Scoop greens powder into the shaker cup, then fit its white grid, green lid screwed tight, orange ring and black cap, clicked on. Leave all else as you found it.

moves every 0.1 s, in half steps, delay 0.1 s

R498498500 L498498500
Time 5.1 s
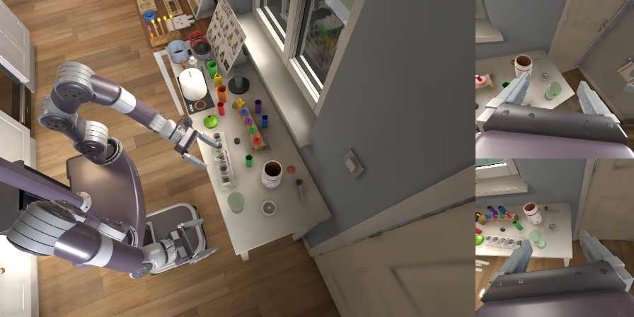C565 R467717279573556540550497413094e399622268 L466715349579548462466483408094e384628367

B504500500
B514500501
R502500502 L502500502 B529500502
B542501502
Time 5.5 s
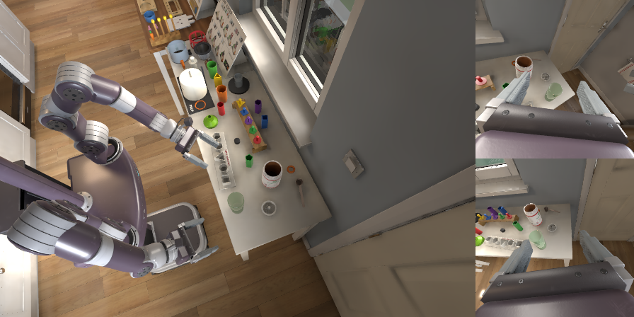C565 R470716281573555540550497413094e404622270 L469714351579548462466483407094e389628369

B552501503
B559501503
B562501503
B559501503
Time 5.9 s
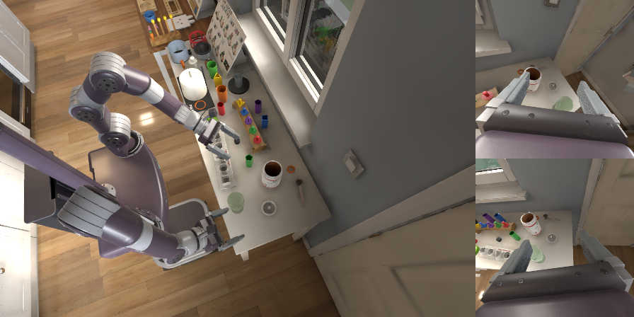C565 R495717291572556541551497414094e427622279 L493715361579548463467483407094e411628378

B553500503
B544500503
B533500502
B518500501
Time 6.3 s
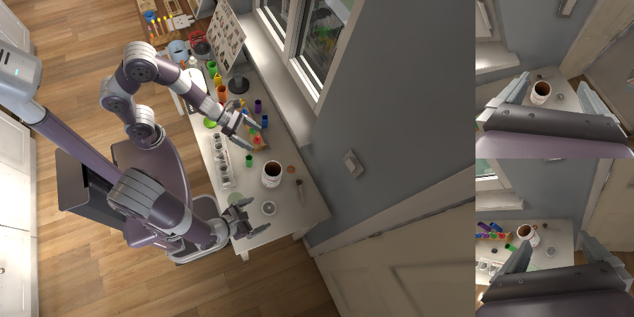C565 R514717298572556541551497414094e445622286 L511715369579549463468482407094e428628384

hold
hold
hold
hold
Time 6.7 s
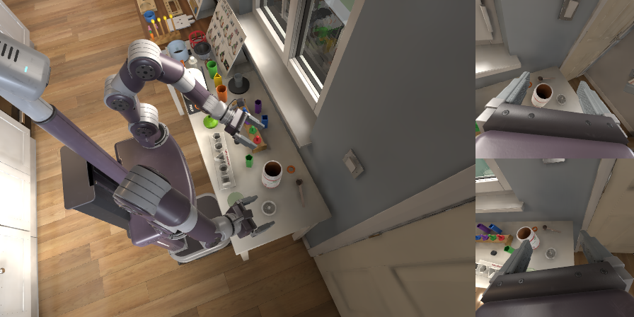C565 R513716298572556541551497414094e446622287 L511714368580548463467483407094e429628385

hold
hold
hold
hold
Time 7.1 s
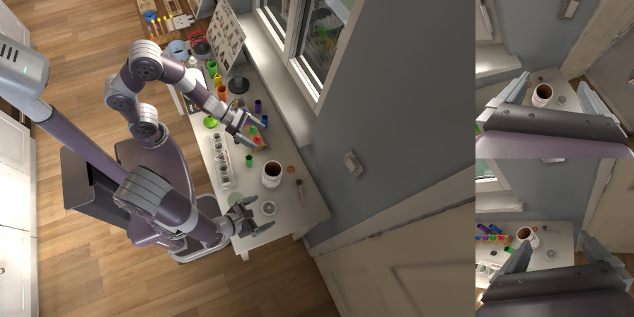C565 R515717299572556541551497414094e446622287 L512715369579548463468483407094e429628385

hold
R498502500 L498502500
R500514500e500514500 L500514500e500514500
R500530500e498532500 L500530500e498532500
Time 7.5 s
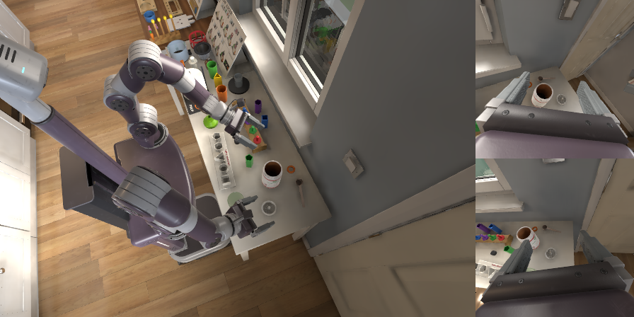C565 R514718299572556541551497414094e447623286 L512716369580548463468483407094e430629385

R498544500e500544500 L498544500e500544500
R498552502e509548495 L498552500e506550501
R498552502e508550497 L498552500e506550501
R498550500e504550497 L498550500e504550501
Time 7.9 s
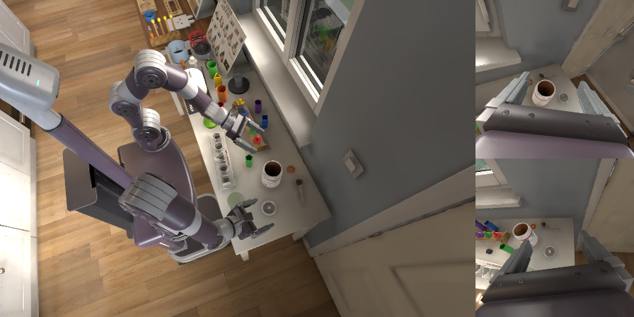C565 R514729299572556541551497414094e448633286 L512727369580548463468483407094e431639385

R498544500e498546500 L498544502e500546500
R498544500e498546500 L498546502e500546500
R498544500e498546500 L498544500e500546500
R498540500e494544503 L498540500e496544499
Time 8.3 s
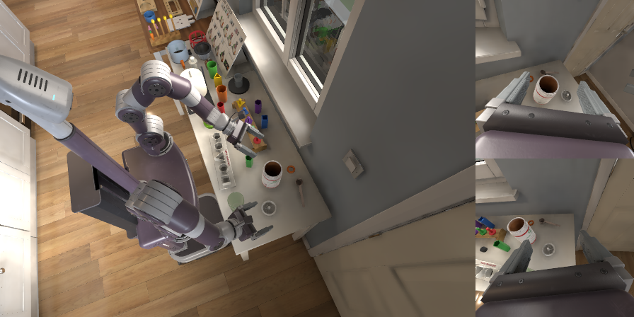C565 R514739299572556541551497414094e448643286 L512736369580548463468483407094e431649385

R500528500e487536506 L498528500e488536498
hold
L498500500
hold
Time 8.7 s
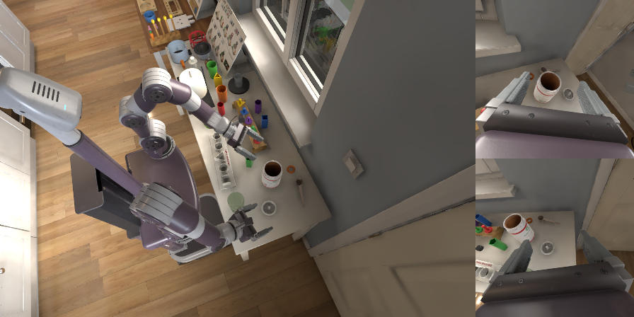C565 R514742299572556541551497414094e446647287 L512740369580548463468483407094e429653385

hold
hold
B500499500
B498492499
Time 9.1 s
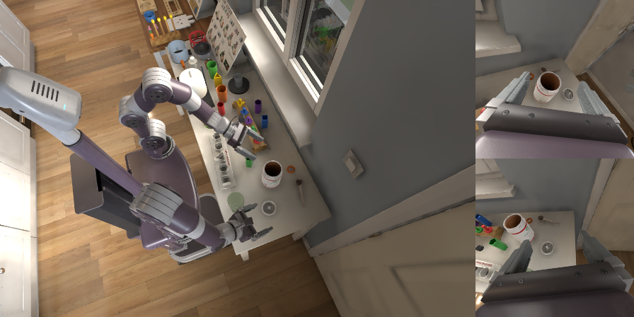C565 R514742299572556541551497414094e446647287 L512740369579548463468483407094e429653385

B495480497
B491465494
B488453492
B485445491
